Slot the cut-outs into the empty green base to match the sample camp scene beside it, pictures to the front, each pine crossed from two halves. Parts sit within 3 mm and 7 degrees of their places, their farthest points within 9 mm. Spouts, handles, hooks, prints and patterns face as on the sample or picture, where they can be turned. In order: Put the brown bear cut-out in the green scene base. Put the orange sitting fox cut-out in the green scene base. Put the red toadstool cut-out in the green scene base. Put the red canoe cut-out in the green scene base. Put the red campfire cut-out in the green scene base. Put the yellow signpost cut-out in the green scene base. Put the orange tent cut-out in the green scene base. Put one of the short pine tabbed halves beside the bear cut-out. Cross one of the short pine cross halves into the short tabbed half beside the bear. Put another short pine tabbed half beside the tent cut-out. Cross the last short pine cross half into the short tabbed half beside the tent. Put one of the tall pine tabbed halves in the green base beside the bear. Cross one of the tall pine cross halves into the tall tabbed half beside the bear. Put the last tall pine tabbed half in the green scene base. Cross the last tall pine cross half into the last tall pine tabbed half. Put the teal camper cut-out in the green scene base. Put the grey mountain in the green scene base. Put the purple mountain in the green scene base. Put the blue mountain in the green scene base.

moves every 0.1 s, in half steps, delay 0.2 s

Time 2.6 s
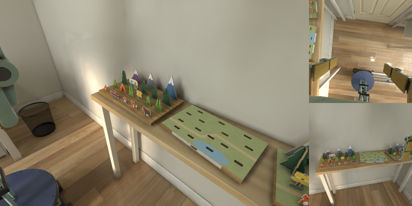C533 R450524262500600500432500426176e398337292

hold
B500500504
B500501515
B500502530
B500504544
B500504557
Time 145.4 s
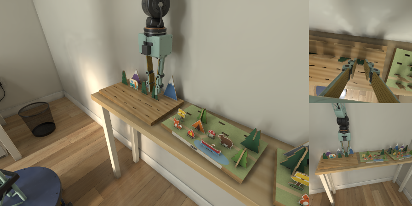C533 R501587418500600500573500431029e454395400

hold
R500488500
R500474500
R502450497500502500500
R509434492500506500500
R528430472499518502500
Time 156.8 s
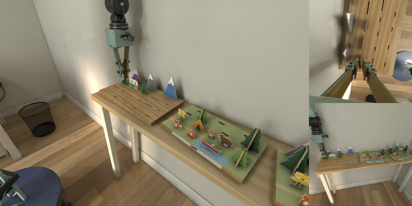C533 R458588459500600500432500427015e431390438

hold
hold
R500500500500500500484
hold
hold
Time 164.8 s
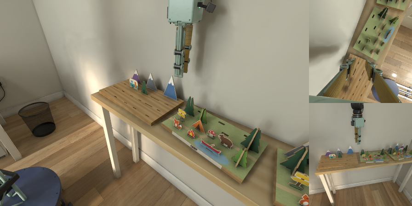C533 R526554397501600500456501410042e450379380

R459504534501462503500
R461504535501462503500
R459504539499462502500
R460506537499462502500
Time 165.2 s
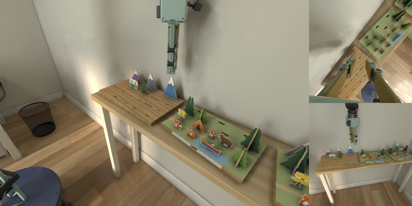C533 R517554404501600500482500402042e447376386

R458508536501462503500
R461508535502462501500
R459508534502464501500
R458510536501462503500
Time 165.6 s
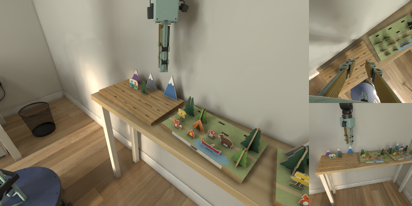C533 R509555412501600500511500401042e444374392

R461512535499462502500
R460516537500462500500
R457518538502462501500
R458524536502462501500
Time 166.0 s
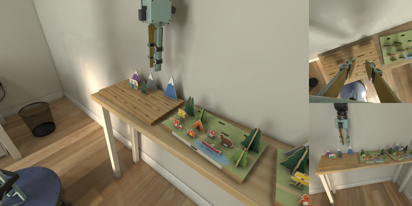C533 R501558419501600500538500407042e441373398

R461534535501464503500
R463548532499466502500
R468560528500470500500
R481558517502482501500
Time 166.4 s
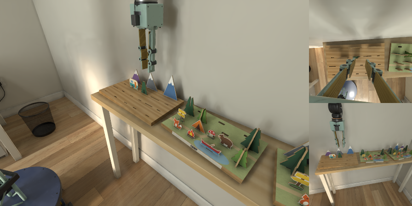C533 R492563427500600500561500421042e440374405

R492546507502494501500
R500530500
R499518502
hold
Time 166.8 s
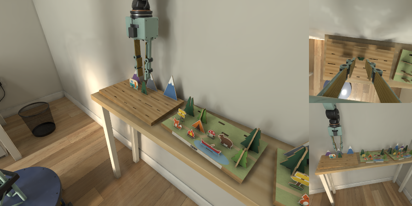C533 R488574431500600500572500431042e442382410

hold
hold
R501512498
R501526498500498500500
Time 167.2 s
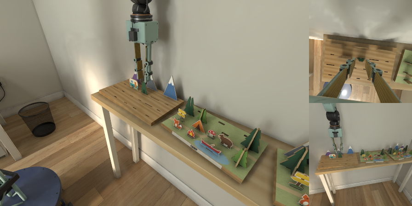C533 R488576431500600500572500430042e443384411

R501540498
R501542498
R501536498
R501524498
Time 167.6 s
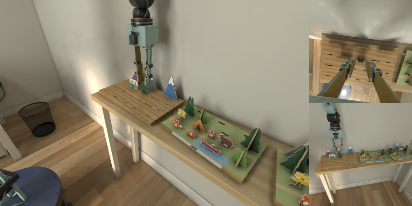C533 R488581431500600500573500431042e445388411

R499510497
hold
R500500500
hold
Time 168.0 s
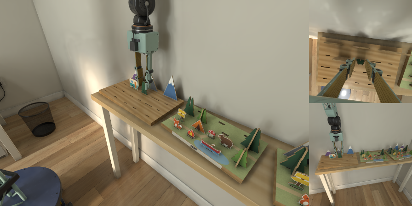C533 R488586430500600500572500431042e447393412

R500500500500500500460
R500500500500500500460
R500500500500500500460
R500500500500500500469
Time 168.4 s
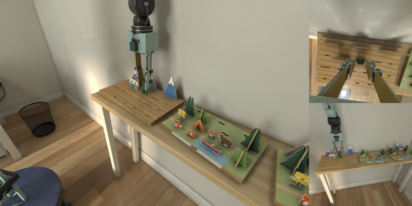C533 R488586430500600500572500431037e447392412

hold
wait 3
R500490500
R500476500
R501452498500502500500
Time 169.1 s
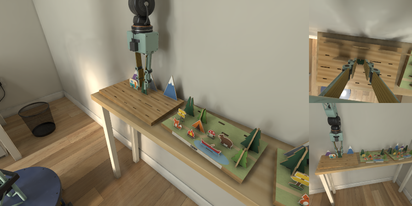C533 R488586430500600500572500431029e447392412

R507434495500506500500
R519428483500518500500
R529436473499528502500
R538452466499536502500
